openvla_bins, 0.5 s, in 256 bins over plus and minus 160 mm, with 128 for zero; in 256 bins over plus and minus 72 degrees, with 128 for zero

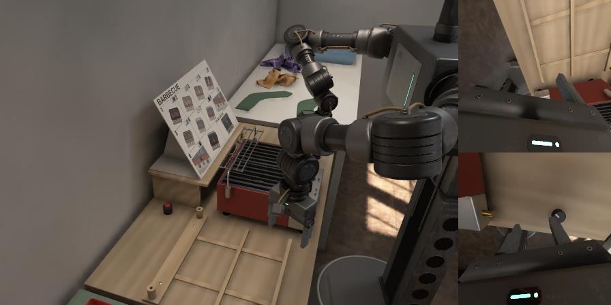R 358 -21 1484, -2 85 53, -6 -53 84, 56. L 150 201 935, -2 84 54, -69 -40 60, 94. Base. Camera 859, 2 -84 -53

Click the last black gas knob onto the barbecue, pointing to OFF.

140 113 168 129 117 121 131 128 128 128 128 128 128 218 128 128 128
